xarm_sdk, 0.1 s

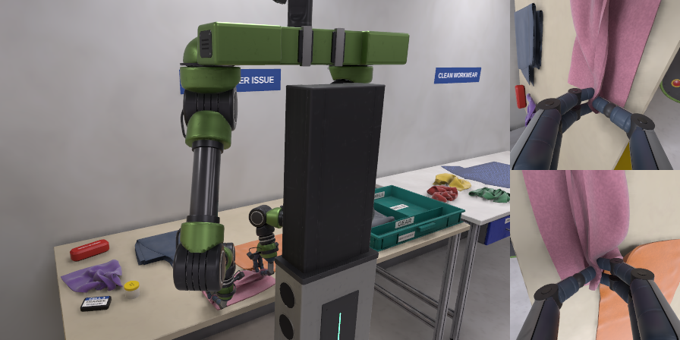R 312 -71 41, 31 1 -95, 95 11 31, 0, tips 0 -6 141, 12 10 145, -12 7 144. L 266 151 37, 67 -1 -74, -74 -14 -66, 0, tips 0 5 140, 12 -8 144, -12 -8 144. Base. Camera -758 596 815, 83 -49 -28, -51 -86 0
right.set_servo_cartesian([312.4, -71.3, 41.3, 162.1, 1.5, 95.9])
right.set_gripper_position(0)
right.move_thumb(0.0, -6.4, 140.7)
right.move_index(11.5, 9.7, 144.6)
right.move_middle(-11.5, 7.4, 143.8)
left.set_servo_cartesian([265.7, 151.4, 36.5, -138.3, -5.7, -84.2])
left.set_gripper_position(0)
left.move_thumb(0.0, 4.7, 140.3)
left.move_index(11.5, -7.9, 144.4)
left.move_middle(-11.5, -7.8, 144.5)
base.move(0.0, 0.0, 0.0)

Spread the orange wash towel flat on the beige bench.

right.set_servo_cartesian([304.5, -76.6, 35.4, 162.0, 2.6, 97.4])
right.move_thumb(0.0, 14.5, 127.7)
right.move_index(11.5, -11.8, 133.6)
right.move_middle(-11.5, -10.8, 134.6)
left.set_servo_cartesian([266.5, 154.2, 34.8, -138.4, -5.5, -84.1])
left.move_thumb(0.0, -15.4, 127.5)
left.move_index(11.5, 12.0, 134.0)
left.move_middle(-11.5, 12.9, 133.3)
